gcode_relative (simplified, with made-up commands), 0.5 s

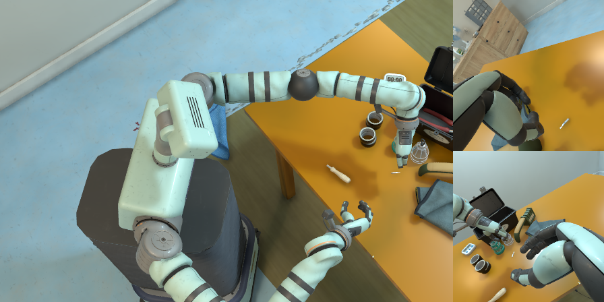R 587 -33 972, -21 86 -46, 97 11 -24, 26, tips 13 20 105, 20 59 105, 5 59 105. L 701 185 839, 0 -1 -100, -12 99 -1, 7, tips 14 -25 91, 15 -53 92, 5 -37 62. Camera 590 -672 2479, -21 44 -87, 97 18 -14

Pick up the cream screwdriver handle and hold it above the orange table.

T1 G91 G1 X-44.4 Y143.5 Z-69.2 A-32.3 B-16.3 C38.4 S25.7
T2 G91 G1 X-0.3 Y0.2 Z-0.2 A0.0 B0.0 C0.0 S7.2
